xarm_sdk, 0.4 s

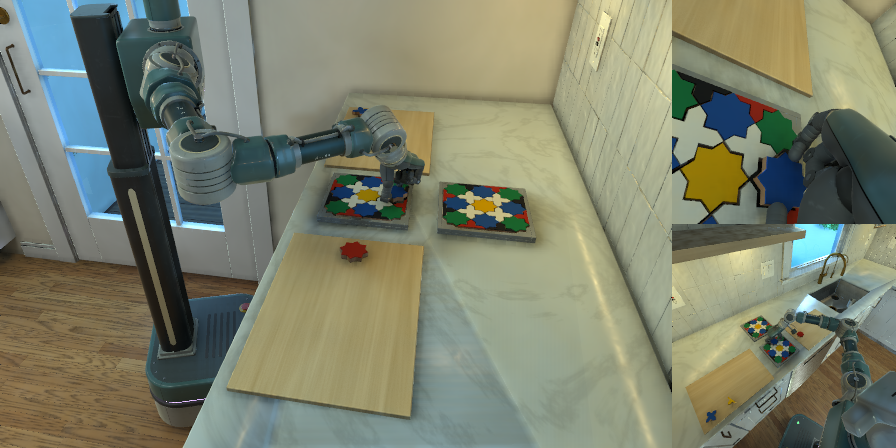R 517 -337 30, 1 0 -100, 65 76 0, 26, tips 16 19 107, 16 75 107, 7 45 63, -11 43 56, -22 42 51. Base. Camera 246 -1253 610, 12 81 -57, 99 -16 -1
arm.set_servo_cartesian([516.7, -336.5, 29.6, 179.9, 0.4, 139.7])
arm.set_gripper_position(229)
arm.move_thumb(15.9, 18.9, 107.1)
arm.move_index(16.4, 74.5, 107.3)
arm.move_middle(6.5, 45.1, 62.6)
arm.move_ring(-10.6, 43.4, 55.5)
arm.move_little(-22.3, 41.6, 50.5)
base.move(0.0, 0.0, 0.0)

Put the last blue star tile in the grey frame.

arm.set_servo_cartesian([519.2, -336.5, 26.5, 179.9, 0.4, 139.7])
arm.set_gripper_position(96)
arm.move_thumb(16.1, 25.6, 105.6)
arm.move_index(17.3, 68.4, 105.6)
arm.move_middle(6.6, 44.3, 63.1)
arm.move_ring(-10.8, 43.7, 55.4)
arm.move_little(-21.9, 41.6, 50.5)
base.move(-0.2, 0.0, 0.0)
